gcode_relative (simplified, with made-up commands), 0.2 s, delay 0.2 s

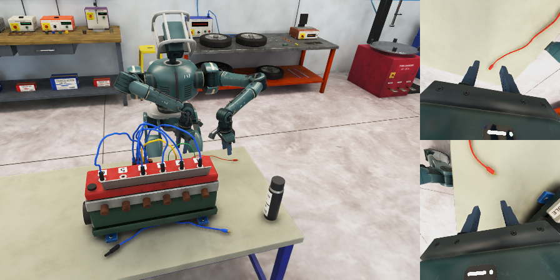R 419 -31 115, 6 -16 -99, 88 47 -2, 46. L 460 199 102, -3 16 -99, -99 -14 1, 46. Base. Camera 1606 -260 954, -80 25 -54, 27 96 5

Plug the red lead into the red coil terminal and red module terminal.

T1 G91 G1 X-2.4 Y7.4 Z-6.3 A-3.5 B-2.5 C7.1 S45.8
T2 G91 G1 X-5.0 Y9.8 Z-3.6 A4.2 B0.2 C-2.9 S45.8
